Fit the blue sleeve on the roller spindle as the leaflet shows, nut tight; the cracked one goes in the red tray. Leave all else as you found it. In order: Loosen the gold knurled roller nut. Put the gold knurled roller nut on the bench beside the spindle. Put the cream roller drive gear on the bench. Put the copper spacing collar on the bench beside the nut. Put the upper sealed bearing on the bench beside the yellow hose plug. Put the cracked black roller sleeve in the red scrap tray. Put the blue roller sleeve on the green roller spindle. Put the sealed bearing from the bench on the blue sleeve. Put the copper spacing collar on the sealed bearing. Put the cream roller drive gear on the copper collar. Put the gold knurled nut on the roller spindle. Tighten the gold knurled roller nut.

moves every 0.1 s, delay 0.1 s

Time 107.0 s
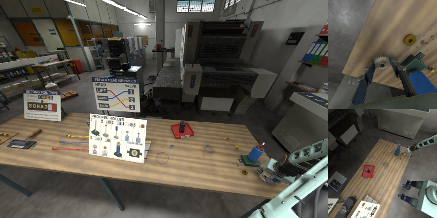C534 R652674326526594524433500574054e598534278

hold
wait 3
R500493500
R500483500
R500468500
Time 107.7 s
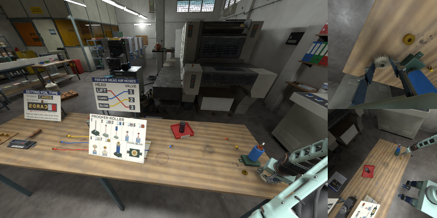C534 R652671326526594524433500574054e598533277

R500456500e484477479
R500450500e481476476
R500448500e479477477
R500448501
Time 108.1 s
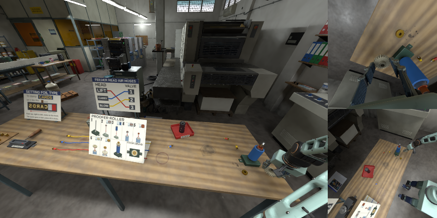C534 R652652326526594524433500574054e591524270

R500448502
R499449506
R498451513
R496459525
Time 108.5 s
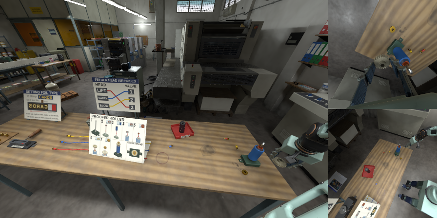C534 R652629328526594523433500574054e580515263

R493468537
R492483544
R492493545
R494499535
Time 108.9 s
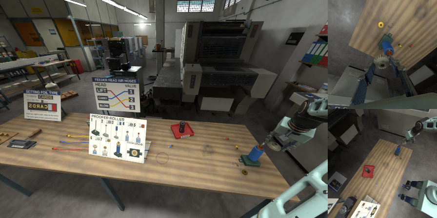C534 R649617344525594523433500574054e577514268

R496500522
R498500510
hold
hold
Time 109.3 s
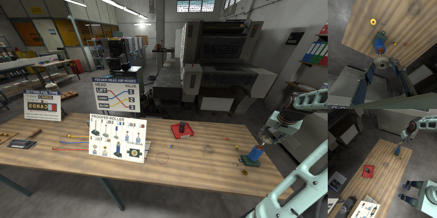C534 R648617353526594523433500574054e578517274

hold
R500506500
R500512500e507504500
R500515500
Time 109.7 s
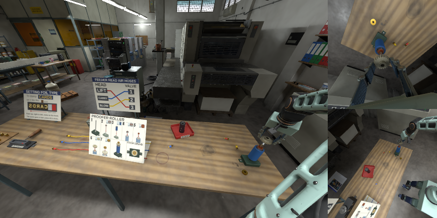C534 R648619352526594523433500574054e578517274

R500514499
R499514500
R500514500
R500514500
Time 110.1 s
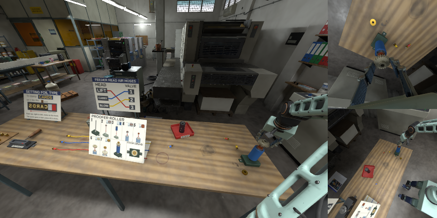C534 R647626352526594523433500574054e581519275

R500513500
R500510499
R500507500
hold
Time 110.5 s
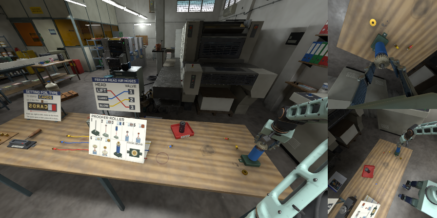C534 R647631352526594524433500574054e582520276

hold
R500501500500500500515
hold
hold
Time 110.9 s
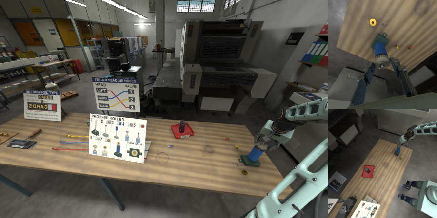C534 R648631352526594523433500574062e583520277

hold
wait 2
R500496500
R500491500
R500483500
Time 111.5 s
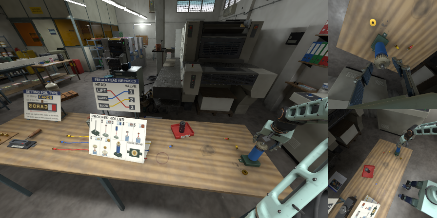C534 R647631352526594524433500574069e582520276

R498476498499500501495
R491468491497500504500
R482466483494500506486
R472480473493500507500
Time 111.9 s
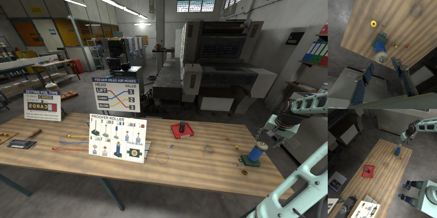C534 R646620351524595522433500574064e579517273

R465500467492500508489
R468522468492500508500
R474537474492500508500
R485548485494500507500e520512507
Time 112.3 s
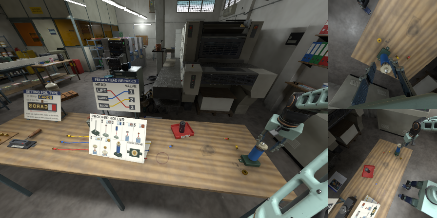C534 R633619338514598512433501574047e573513269

R494552494496500505500
R498555498496500504500
R499554499496500503500
R500552500497500503500
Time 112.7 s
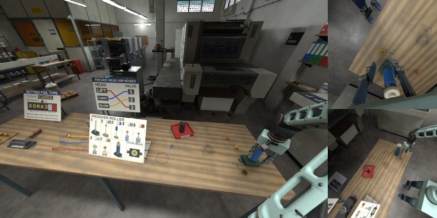C534 R628641334505600504433500574047e582520275

R500548500498500503500
R500536500498500502500
R499524499
R499511500
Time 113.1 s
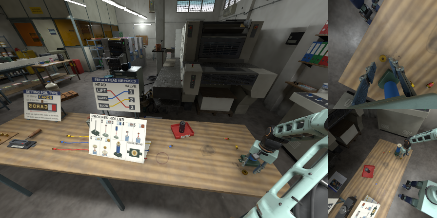C534 R628662334500600499433501574047e592530283

hold
hold
hold
R500509500
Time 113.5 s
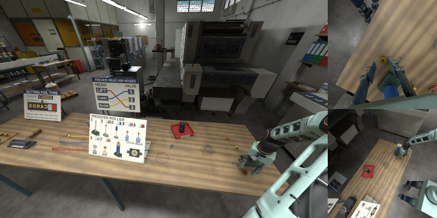C534 R628665334500600499433501574047e593532284

R500518501
R500521502e510513506
R500518501
R500511500
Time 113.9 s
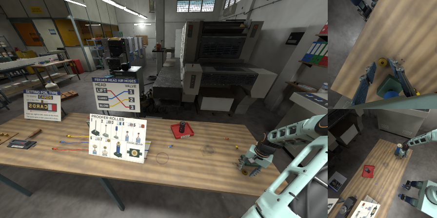C534 R628672334500600499433501574047e596536286

hold
hold
R500499500500500500460
R500500500500500500460
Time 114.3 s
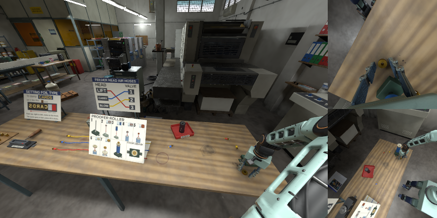C534 R628674334500600499433501574047e597537287

R500500500500500500460
R500500500500500500465
hold
hold
